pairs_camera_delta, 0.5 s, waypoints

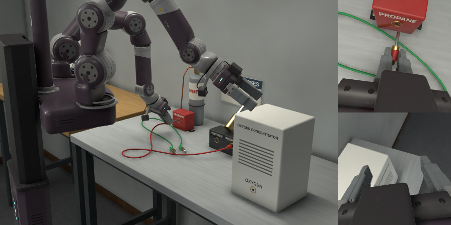R 241 -36 1267, 78 63 -7, -33 31 -89, 94. L -5 36 2002, 44 61 66, 68 25 -69, 14. Base. Camera 742, 0 -95 -32

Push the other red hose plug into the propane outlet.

R: position x=+0 y=+0 z=+0 rotation rx=+0.0 ry=+0.0 rz=+0.1 | L: position x=-2 y=+3 z=+5 rotation rx=-1.7 ry=-0.6 rz=+1.3 grip=-14
